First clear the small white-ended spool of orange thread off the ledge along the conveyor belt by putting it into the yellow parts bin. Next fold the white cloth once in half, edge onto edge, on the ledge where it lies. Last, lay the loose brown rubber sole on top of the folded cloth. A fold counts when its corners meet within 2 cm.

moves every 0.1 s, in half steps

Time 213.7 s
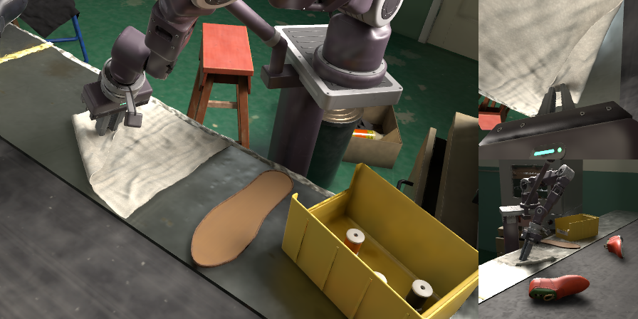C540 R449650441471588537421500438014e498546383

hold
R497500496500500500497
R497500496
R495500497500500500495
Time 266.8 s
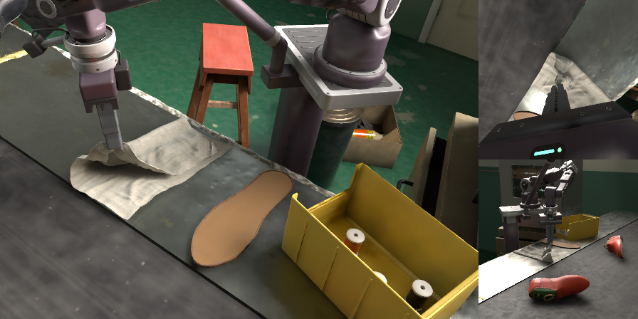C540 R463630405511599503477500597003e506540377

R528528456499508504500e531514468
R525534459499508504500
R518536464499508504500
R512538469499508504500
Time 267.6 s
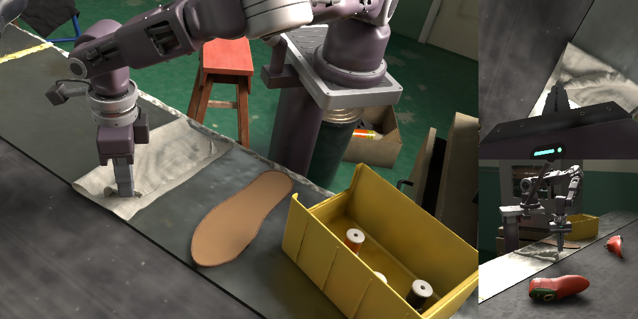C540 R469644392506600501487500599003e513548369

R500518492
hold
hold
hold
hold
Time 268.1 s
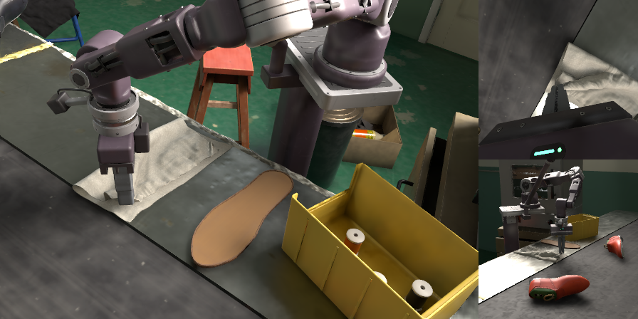C540 R469647391505600501487500599003e513549368

R504500499500508500500
R508502499500518500500
R514504499500528500500
R518506501500534500500e513506491
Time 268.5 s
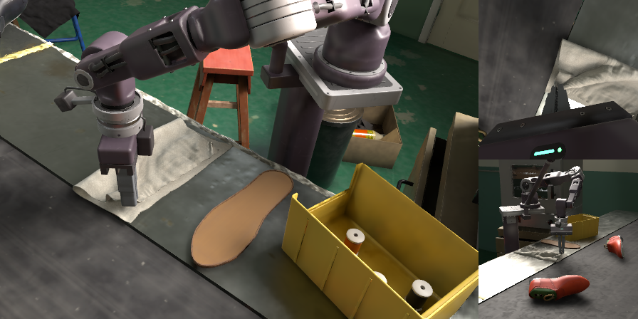C540 R471647391505600500501500600003e514549368

R516510501500536500500e510510490
R514514499500534500500
R510516498500526500500
R506514499500518500500
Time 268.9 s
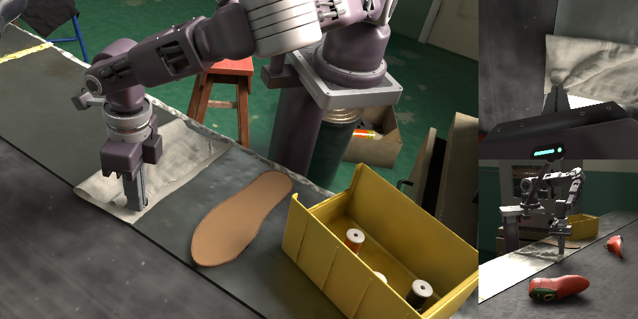C540 R473649391505600499520500598003e516551366

hold
hold
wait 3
R502504500
R502508500498500500510
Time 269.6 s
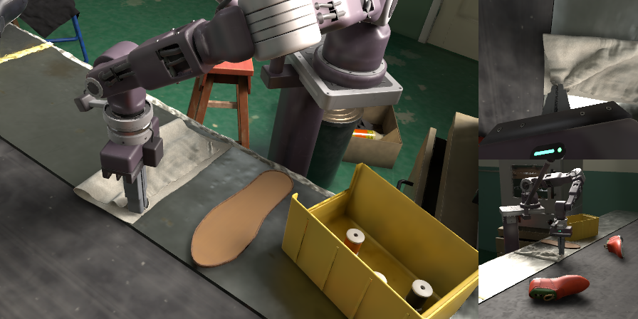C540 R474650390505600499524500597003e516552366

hold
hold
hold
R500502498500500500506
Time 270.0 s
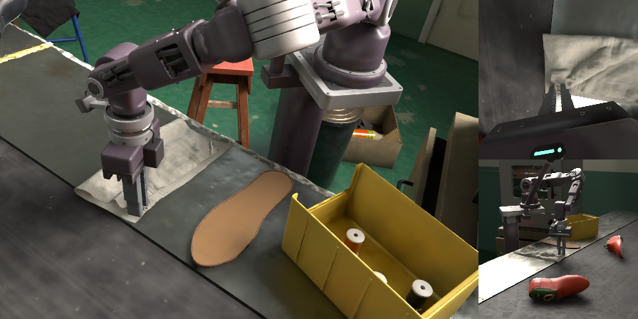C540 R474651390505600498524501597012e515552367

R499502494498500500500
R498500490496500501507
R498500488
R498502490500500500506
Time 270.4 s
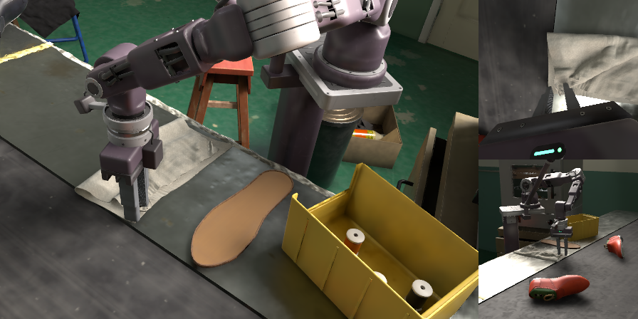C540 R473651389504600496524502597032e515551367

R498502490
R498502490502500500503
R499502492
R499502492
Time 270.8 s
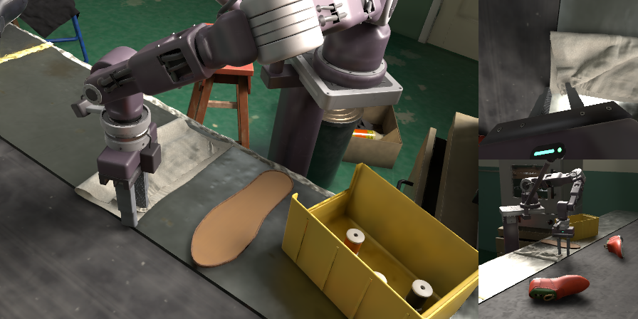C540 R473651387505600498524501597035e516552366

hold
R499502494
hold
hold
hold
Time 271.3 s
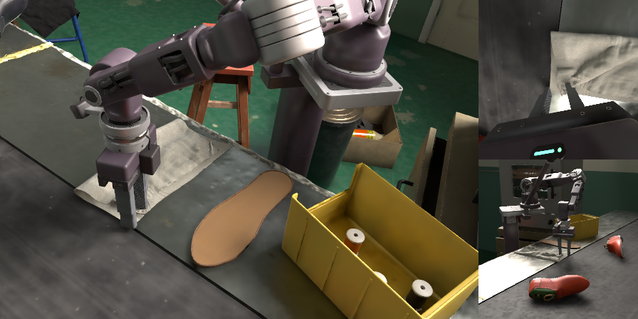C540 R473651387505600498524501597035e517552366

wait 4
R500484500500498500505
R500468502500494500500
R500458502500492500500
R503462504502492500500
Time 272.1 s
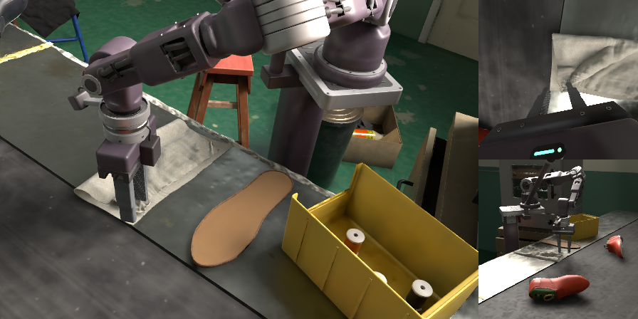C540 R473646387505600498521501598040e518548366

R502476502
hold
hold
hold
hold
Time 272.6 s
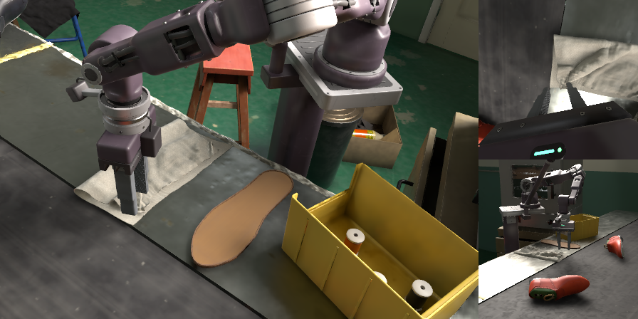C540 R473643387505600499519500598040e519546366

R501502508500508500504
R503504518500516500500e498506500
R506508529500526502500
R507510535500532502500
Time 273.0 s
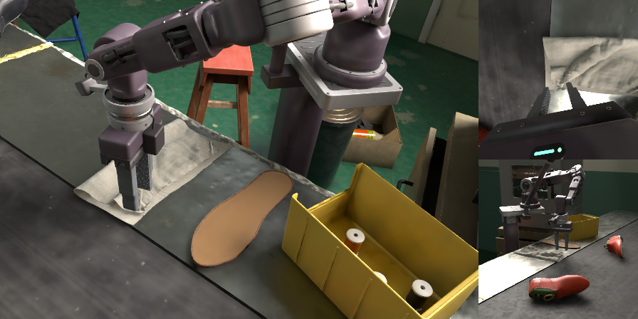C540 R474644391504600499531500595044e518547366

R506514531500528502500
R506518523500522502500
R505522513500512502500
R501526506498506500500
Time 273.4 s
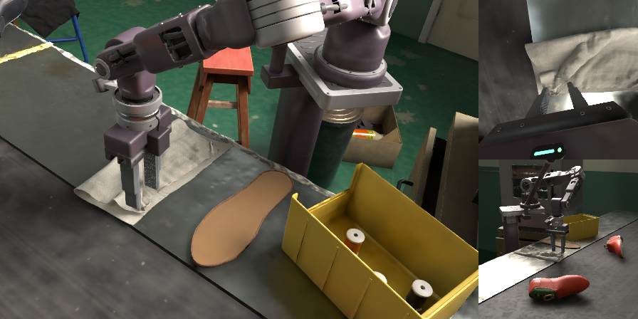C540 R475648395503600498543501590044e516548367

R500524502
R500520500498500500507
R500512500
hold
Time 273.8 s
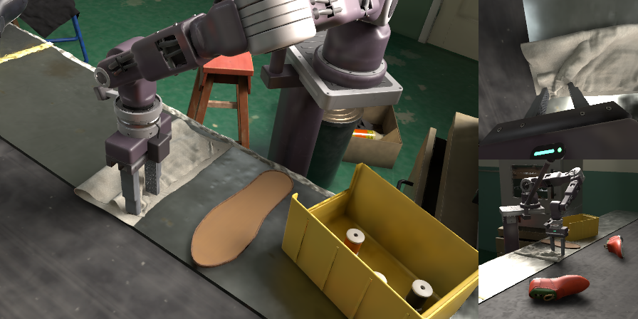C540 R475651395503600497544502590051e514551367

hold
R500502500500500500507
R499502496
R497502493500500500507
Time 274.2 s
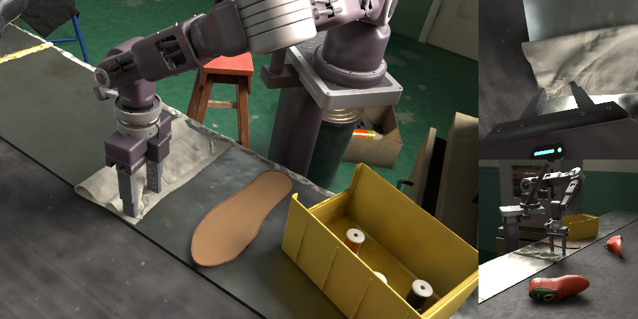C540 R475651395503600497544502590064e515551367

R496502491
R497502493500500500507
R496502491
R496502491500500500506
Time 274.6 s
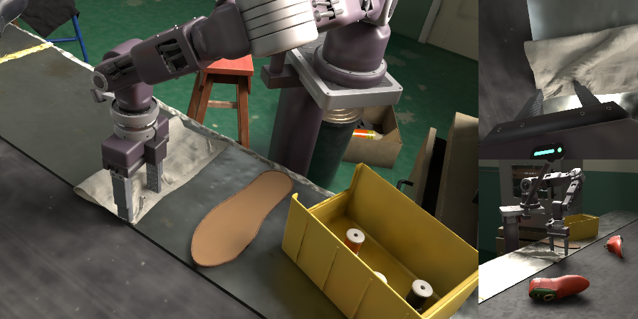C540 R474651393503600497544501590077e515551367

R496502491
R496502491
R496502491498498500497
R497502493
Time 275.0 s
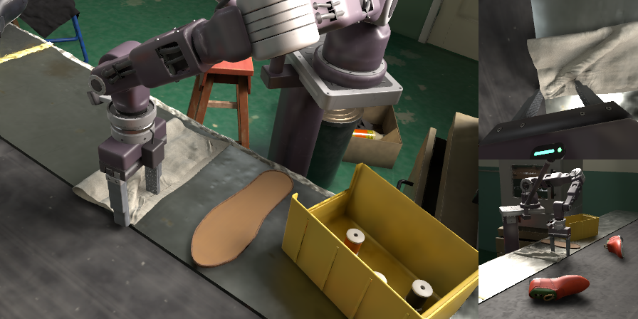C540 R473651392503600498543501590078e515552367

R497502496500500500509
hold
R500502498
hold
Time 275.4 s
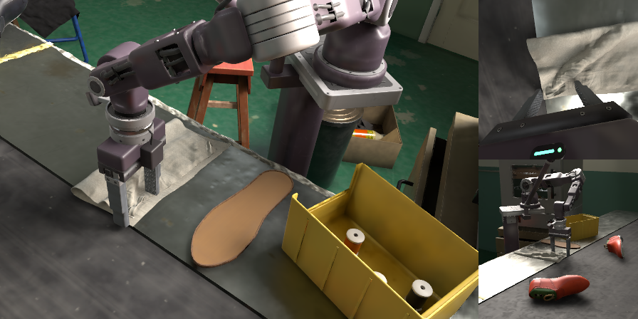C540 R473651392503600498544500590076e515552366

hold
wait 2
R500494498493500503490
R500488500489500506490
R503488504491500506483
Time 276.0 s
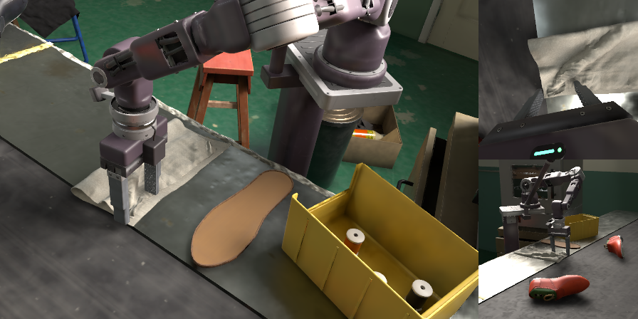C540 R473650392501600494544505590074e515550367

R503492507e497492505
R504500509502500498500e500506498
R504504509507500497500
R503510506509500494500
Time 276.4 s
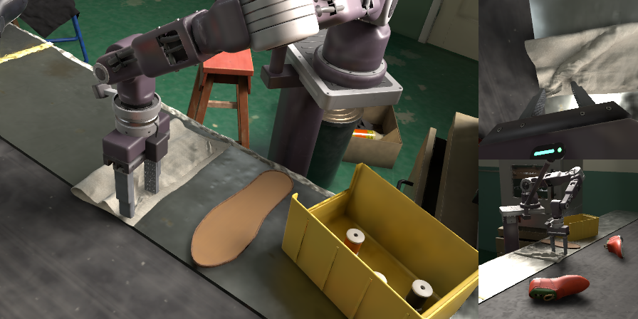C540 R474650393501600496544503590060e515550367

R500512502511500494507
R500510500
R502504500504500499514
R502502502
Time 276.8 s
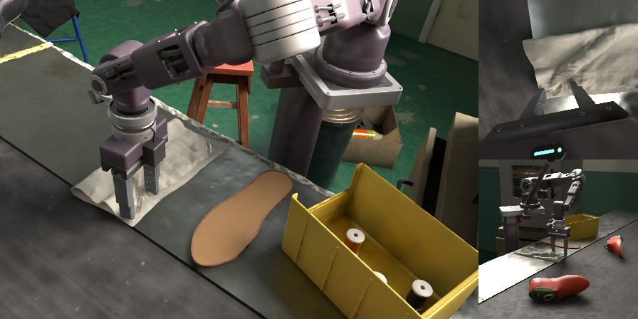C540 R474651394504600500544499590064e516552366

R503502506500500500520
R503502507
R504502509500500500505
R503502507
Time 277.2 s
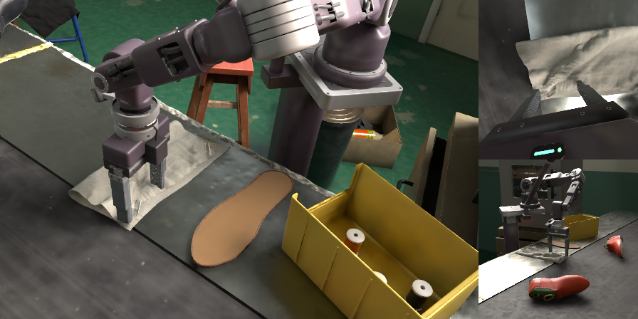C540 R475651395503600499544499590085e515552366

R503502507
R505502507
R505502507
hold
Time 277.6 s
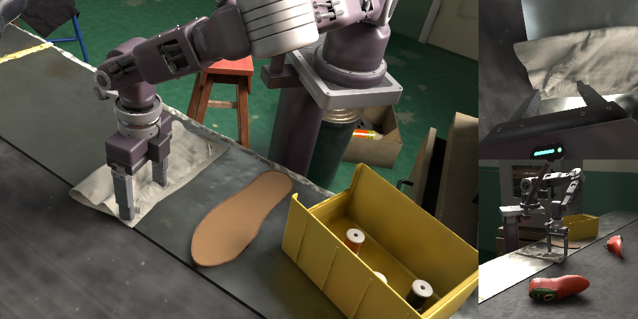C540 R475651396503600499544499590085e515551367

hold
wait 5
R500504500498500500500
R500504500498500500506
R500504502498500500500
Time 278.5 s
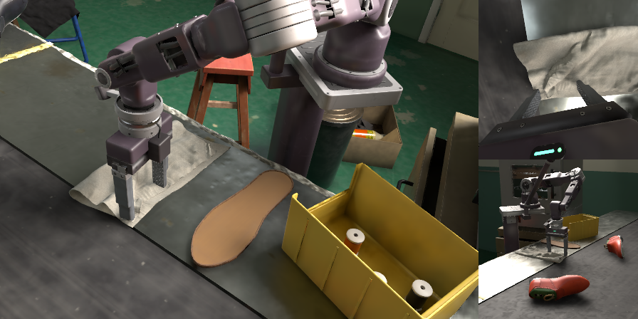C540 R475651396503600498544501590085e515551367

hold
hold
R502504500500500500506
R502504502
